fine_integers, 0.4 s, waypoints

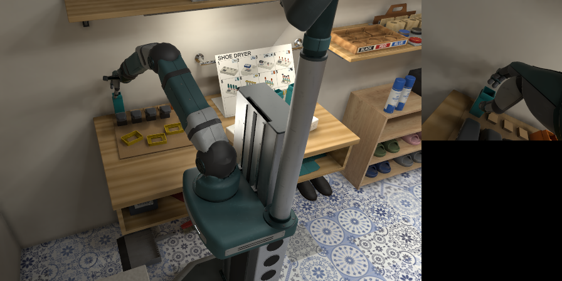R 250 -738 967, 27 -20 -94, -8 -98 19, 48, tips 15 16 124, 24 78 125, 6 78 125. Base. Camera 349 668 1751, -29 -73 -62, -93 36 1
25011,-73775,96705,29107,-835,4159,4760,1520,1571,12406,2351,7832,12540,637,7830,12524,0,0,0

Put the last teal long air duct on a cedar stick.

24189,-76534,96819,29020,-876,4184,4791,1534,1543,12408,2348,7850,12541,633,7834,12520,-7,0,0
